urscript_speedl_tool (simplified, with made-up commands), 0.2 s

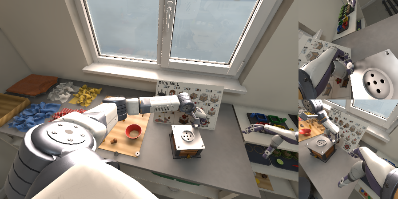R 469 531 278, -43 90 -8, -17 0 99, 96, tips 15 -12 123, 21 106 124, 4 106 125, -13 107 122, -28 104 102. L 272 625 441, 0 100 0, -97 0 -24, 16, tips 19 -31 124, 23 -64 125, 5 -62 124, -10 -40 63, -21 -39 57. Base. Camera 754, 0 69 72, 100 0 0

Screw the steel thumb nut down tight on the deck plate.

right: speedl(in_tool([0.000, 0.000, 0.000, 0.00, 0.00, 0.00]), a=5)
right: rq_move(0)
right: set_thumb([0.000, 0.000, 0.000])
right: set_index([0.000, 0.000, 0.000])
right: set_middle([0.000, 0.000, 0.000])
right: set_ring([0.000, 0.000, 0.000])
right: set_little([0.000, 0.000, 0.000])
left: speedl(in_tool([0.002, 0.002, -0.004, -0.01, -0.01, 0.85]), a=5)
left: rq_move(254)
left: set_thumb([0.003, -0.032, -0.024])
left: set_index([-0.005, 0.025, -0.015])
left: set_middle([0.000, 0.017, -0.009])
left: set_ring([0.000, 0.000, -0.005])
left: set_little([0.000, -0.005, -0.009])
set_base([0.000, 0.000, 0.00])
